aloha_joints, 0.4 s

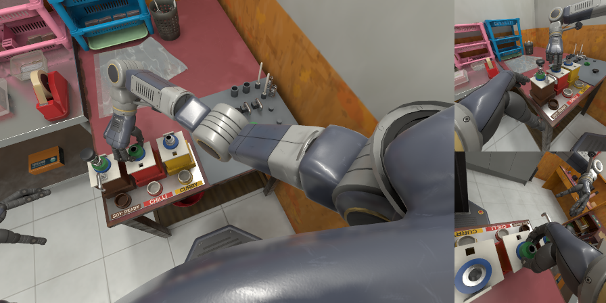R joints -27 60 -8 22 43 -91 -104, 476 131 148, -1 -1 -100, -67 74 0, 33, tips 15 23 124, 24 71 125, 6 72 125, -9 40 63, -21 39 57. L joints 97 23 -45 81 79 -102 -50, 350 374 192, 4 -61 -79, -92 28 -26, 96, tips 15 12 123, 21 -106 124, 4 -106 125, -13 -107 122, -28 -104 102. Torso joints 699. Base. Head -22 64. Camera 91 -21 763, 40 -16 -90, -37 -93 0
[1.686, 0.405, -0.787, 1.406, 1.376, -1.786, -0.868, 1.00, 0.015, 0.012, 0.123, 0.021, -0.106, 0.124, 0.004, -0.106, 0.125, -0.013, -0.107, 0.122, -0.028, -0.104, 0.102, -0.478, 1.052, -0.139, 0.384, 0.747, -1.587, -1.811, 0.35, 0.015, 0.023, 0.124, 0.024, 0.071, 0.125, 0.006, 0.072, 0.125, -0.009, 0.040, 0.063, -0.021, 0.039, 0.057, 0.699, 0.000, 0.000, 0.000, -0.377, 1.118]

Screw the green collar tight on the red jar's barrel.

[1.684, 0.408, -0.787, 1.401, 1.377, -1.784, -0.869, 1.00, 0.015, 0.012, 0.123, 0.021, -0.106, 0.124, 0.004, -0.106, 0.125, -0.013, -0.107, 0.122, -0.028, -0.104, 0.102, -0.457, 0.832, -0.094, 0.773, 0.697, -1.497, -1.406, 0.19, 0.018, 0.053, 0.114, 0.022, 0.057, 0.121, 0.005, 0.057, 0.120, -0.010, 0.040, 0.058, -0.020, 0.039, 0.054, 0.699, 0.000, 0.000, 0.000, -0.377, 1.118]
